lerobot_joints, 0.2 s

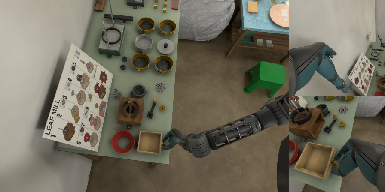R joints -25 13 -25 113 -25 -71 139, 354 -169 31, 52 38 -77, 1 -90 -44, 16, tips 15 25 124, 15 68 126, 6 44 74, -10 40 66. L joints 91 13 -35 63 70 -87 7, 650 40 703, 3 -33 -94, -77 60 -23, 96, tips 15 12 123, 21 -106 124, 4 -106 125, -13 -107 122. Torso joints 604. Camera 439 7 1022, 4 -38 -92, -99 -12 1
{"right_j1.pos": -24.8, "right_j2.pos": 12.7, "right_j3.pos": -24.9, "right_j4.pos": 113.5, "right_j5.pos": -25.2, "right_j6.pos": -71.2, "right_j7.pos": 139.3, "right_grip.pos": 17, "right_thumb_x.pos": 14.8, "right_thumb_y.pos": 25.0, "right_thumb_z.pos": 124.4, "right_index_x.pos": 15.2, "right_index_y.pos": 68.1, "right_index_z.pos": 125.6, "right_middle_x.pos": 6.4, "right_middle_y.pos": 43.9, "right_middle_z.pos": 74.5, "right_ring_x.pos": -9.9, "right_ring_y.pos": 40.1, "right_ring_z.pos": 66.3, "left_j1.pos": 91.0, "left_j2.pos": 12.7, "left_j3.pos": -34.5, "left_j4.pos": 63.1, "left_j5.pos": 70.2, "left_j6.pos": -87.2, "left_j7.pos": 6.7, "left_grip.pos": 100, "left_thumb_x.pos": 15.0, "left_thumb_y.pos": 12.0, "left_thumb_z.pos": 123.1, "left_index_x.pos": 21.1, "left_index_y.pos": -105.6, "left_index_z.pos": 124.2, "left_middle_x.pos": 4.0, "left_middle_y.pos": -106.2, "left_middle_z.pos": 125.3, "left_ring_x.pos": -12.6, "left_ring_y.pos": -106.9, "left_ring_z.pos": 121.5, "t1.pos": 604.4}

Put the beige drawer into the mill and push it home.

{"right_j1.pos": -24.8, "right_j2.pos": 12.7, "right_j3.pos": -24.9, "right_j4.pos": 113.4, "right_j5.pos": -25.2, "right_j6.pos": -71.2, "right_j7.pos": 139.3, "right_grip.pos": 11, "right_thumb_x.pos": 14.8, "right_thumb_y.pos": 31.0, "right_thumb_z.pos": 124.4, "right_index_x.pos": 15.2, "right_index_y.pos": 62.1, "right_index_z.pos": 125.6, "right_middle_x.pos": 6.4, "right_middle_y.pos": 43.9, "right_middle_z.pos": 74.5, "right_ring_x.pos": -9.9, "right_ring_y.pos": 40.1, "right_ring_z.pos": 66.4, "left_j1.pos": 91.0, "left_j2.pos": 12.7, "left_j3.pos": -34.5, "left_j4.pos": 63.1, "left_j5.pos": 70.2, "left_j6.pos": -87.3, "left_j7.pos": 6.8, "left_grip.pos": 100, "left_thumb_x.pos": 15.0, "left_thumb_y.pos": 12.0, "left_thumb_z.pos": 123.1, "left_index_x.pos": 21.1, "left_index_y.pos": -105.6, "left_index_z.pos": 124.2, "left_middle_x.pos": 4.0, "left_middle_y.pos": -106.2, "left_middle_z.pos": 125.3, "left_ring_x.pos": -12.6, "left_ring_y.pos": -106.9, "left_ring_z.pos": 121.5, "t1.pos": 604.4}
